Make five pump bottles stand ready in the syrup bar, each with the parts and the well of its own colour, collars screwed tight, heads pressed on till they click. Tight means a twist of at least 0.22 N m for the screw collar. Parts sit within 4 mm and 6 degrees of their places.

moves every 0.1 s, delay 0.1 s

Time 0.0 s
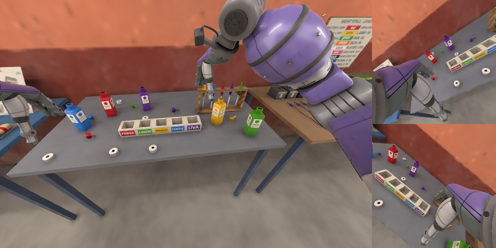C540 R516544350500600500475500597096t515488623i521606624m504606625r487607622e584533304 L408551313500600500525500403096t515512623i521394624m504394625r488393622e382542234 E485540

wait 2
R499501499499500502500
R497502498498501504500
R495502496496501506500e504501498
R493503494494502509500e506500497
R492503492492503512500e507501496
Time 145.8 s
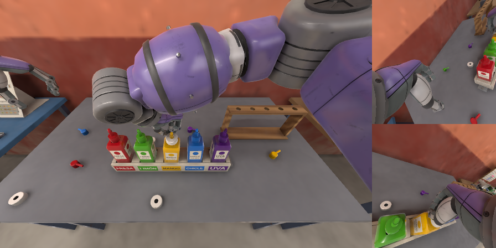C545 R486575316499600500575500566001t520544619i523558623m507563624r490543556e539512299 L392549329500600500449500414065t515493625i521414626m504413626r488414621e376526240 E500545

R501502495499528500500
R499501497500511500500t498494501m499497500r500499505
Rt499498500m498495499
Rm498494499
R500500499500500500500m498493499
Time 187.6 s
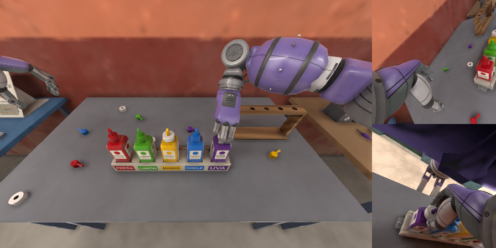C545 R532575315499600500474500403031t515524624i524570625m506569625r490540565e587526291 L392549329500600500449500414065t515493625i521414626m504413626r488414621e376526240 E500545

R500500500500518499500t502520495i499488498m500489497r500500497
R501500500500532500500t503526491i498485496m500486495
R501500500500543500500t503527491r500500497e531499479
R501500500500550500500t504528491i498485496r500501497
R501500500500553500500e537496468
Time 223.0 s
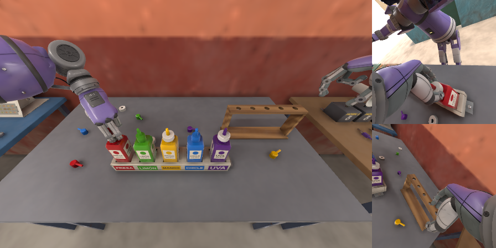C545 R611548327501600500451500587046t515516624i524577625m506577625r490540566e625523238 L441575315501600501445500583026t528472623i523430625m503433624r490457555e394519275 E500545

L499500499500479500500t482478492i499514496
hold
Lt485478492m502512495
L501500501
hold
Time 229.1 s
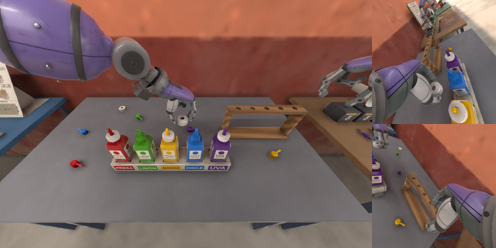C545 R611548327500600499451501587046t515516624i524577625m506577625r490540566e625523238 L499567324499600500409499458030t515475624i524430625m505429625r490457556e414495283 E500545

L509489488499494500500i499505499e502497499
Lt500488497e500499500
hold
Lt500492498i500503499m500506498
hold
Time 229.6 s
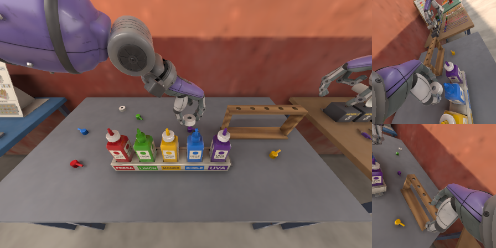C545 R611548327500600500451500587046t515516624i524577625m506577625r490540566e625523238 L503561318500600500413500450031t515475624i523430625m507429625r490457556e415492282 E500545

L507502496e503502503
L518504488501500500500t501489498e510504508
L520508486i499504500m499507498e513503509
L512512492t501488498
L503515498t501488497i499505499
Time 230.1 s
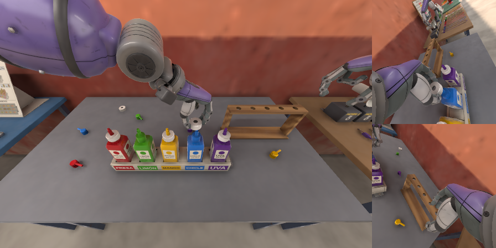C545 R611548327500600500451501587046t515516624i524577625m506577625r490540566e625523238 L508562314500600500413500450031t515476624i524430625m506429625r490457556e418493284 E500545

L499515500m500507498
L499513500t500489498i500504499
L500512500t500490498
L500509500
Lm500506498
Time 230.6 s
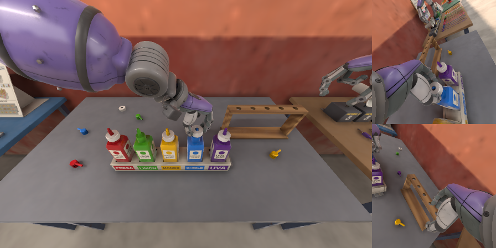C545 R611548327500600500451500587046t515516624i524577625m506577625r490540566e625523238 L509570314500600500413500450031t515476624i524430625m506429625r490457556e419496287 E500545

hold
hold
L499503500500506500500t500491498i499503499
L499505501500511500500
L499504501500514500500
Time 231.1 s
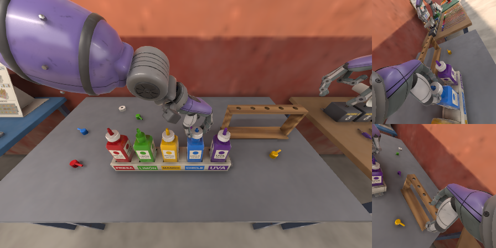C545 R611548327500600500451500587046t515516624i524577625m506577625r490540566e625523238 L509571314500600500412500453031t515476624i524430625m506429625r490457556e419497287 E500545

L500501500500515500500t501489497
L500501500500523500500t501488497i499504499m500506498
L500500501500532500500t500487497m500507498
L499500501500539500500t500487497i499505499
L500501501500547500500t499483496i499507499m500509497
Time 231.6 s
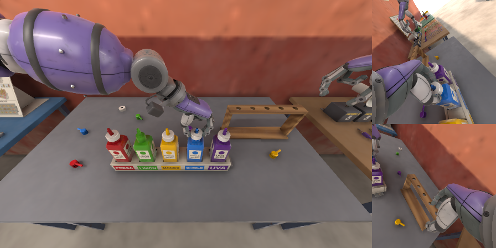C545 R611548327500600500451500587046t515516624i524577625m506577625r490540566e625523238 L509572314500600500400500495031t516476624i523430625m506430625r490457556e417512291 E500545

L500501501500553500500t499481495i499509498m500510497e527530518
L500500501500556500500t499480494i499510498m500511496
L501500501500556501500t499481495i499509498
L501501500500556501500t499482495e553508515
L501500500500557501500t499483495i499508498m500510497
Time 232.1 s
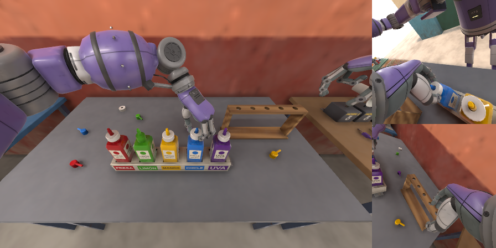C545 R611548327501600500451501587046t515516624i524577625m506577625r490540566e625523238 L509572314501600500430500571030t515475624i523430625m506430625r490457556e430523298 E500545

L501500500501556501500e554499507
L501500500501554501500t499488497i500505499m500507498
L501500500501545501500t500496500i500501500m500502500e539492500
L501500500501529502500t501500500i500499500m500499500e526486498
L500500500501505502500t500501500i500498500m500498500
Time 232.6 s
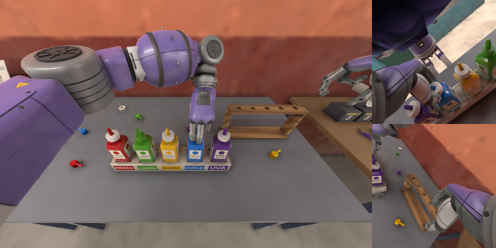C545 R611548327501600500451501587046t515516624i524577625m506577625r490540566e625523238 L509573314502600499516501599031t515476624i524430625m506430625r490457556e455523301 E500545

L500500500501482501500t499501500i500498500m500498500
L499501500501462500500t499501500i500497500m500497500
L499500500501451500500t499503500i499496500m500497500
L499500500500446501500t500503499i500497500e451500495
L499499500500444500500i500499500e448494491
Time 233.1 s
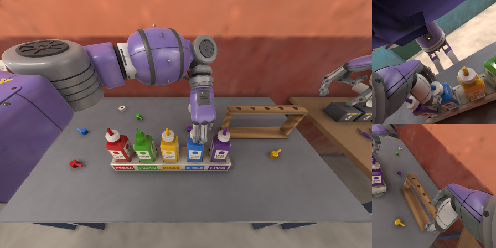C545 R611548327500600500451500587046t515516624i524577625m506577625r490540566e625523238 L509573314500600501470499596039t515480625i523425625m506425625r490457556e441522301 E500545

L499500500500445499500t500502500r500502504
L499500500500445499500r500501505e452487484
L500500500500445499500m500499500r500501505
L500499500500445499500i500499500r500501506e468468480
L500500499500451499500
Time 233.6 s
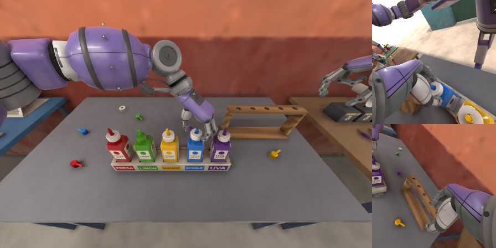C545 R611548327500600500451500587046t515516624i524577625m506577625r490540566e625523238 L509573314499600500407499537042t515482624i524425625m506425625r490459561e422517295 E500545

L500499500501457499500
L500499500501462499500e508450484
L500499499500467499500r500500501
L500500499499470500500e515469491
L500500499499471500500e506494499
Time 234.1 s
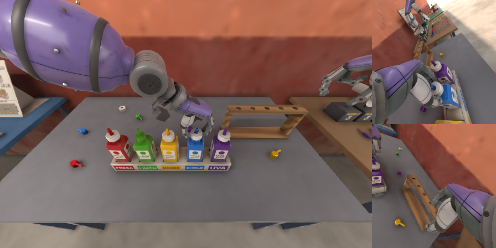C545 R611548327500600500451500587046t515516624i524577625m506577625r490540566e625523238 L509573314500600500407500463043t515482624i524424625m506424625r490460565e421493286 E500545

L500501500500467500500e498515508
L500500501501456500500e505521514
L500499502501448500500
L501499501501445500500
L501499500500444500500e551492511
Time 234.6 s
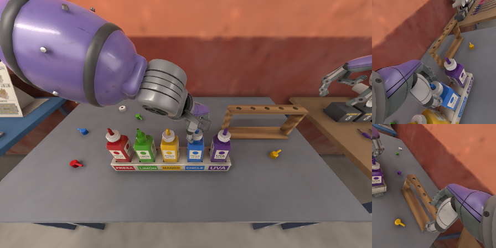C545 R611548327501600500451501587046t515516624i524577625m506577625r490540566e625523238 L509573314500600499452499412043t515482624i524424625m506424625r490460566e426496290 E500545

L501500500500445500500
L500500500500449501500t500495500i500504500m500505500
L500501499500461501500e538499503
L500500499500478501500t500495500i500504500m500505500
L500500499500502501500t500496500i500504500m500504500
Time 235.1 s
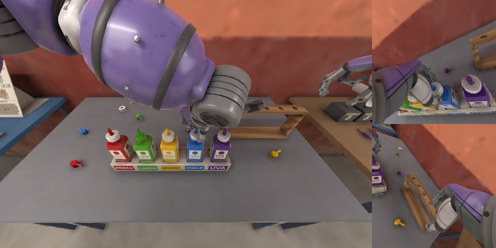C545 R611548327500600500451501587046t515516624i524577625m506577625r490540566e625523238 L509573314501600500542500409036t515479624i524428625m506428625r490460566e451494294 E500545

L499500500499525501500t501500500i500499500m501500500
L499500500499542500500t501491498i500503499m500504498r500500499
L500500500500552500500t501481495i499507498m500508497r500500497e450504494
L500500500500555500500t500473491i499512497m500513495
L499500500500555500500t500474492r500500497e450507488
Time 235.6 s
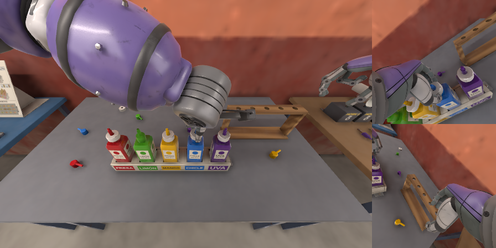C545 R611548327500600500451500587046t515516624i524577625m506577625r490540566e625523238 L509573314500600500494499400031t517476624i523430624m506430625r490460565e438495293 E500545

L499500500500554499500t500474492i499512498m500514496r500500497
L499500500500550499500t500476493e472501488
L500500500500544499500t499478493i499510498m499513496r500500497
L500500501500537500500t499481495i499508498m499511497
L500500501499534500500t498485496i499506498m500509497r500499497e493512502
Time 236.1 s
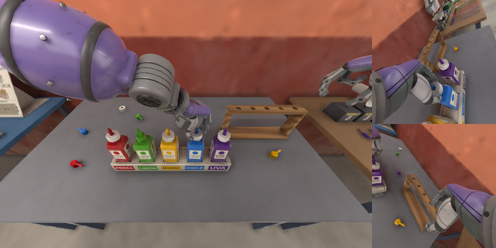C545 R611548327500600500451500587046t515516624i524577625m506577625r490540566e625523238 L509573314499600500418500443029t516475624i524431625m506430625r490460560e420497288 E500545

L500500501499535499500t498487497i499505499m500508498
L500500501500537499500t498489497i499504499m500507498r500499498
L500500501500539500500r500499498
L500500501499545500500e515535516
L500500500499552500500t499487497i499505499m500508497r499499499
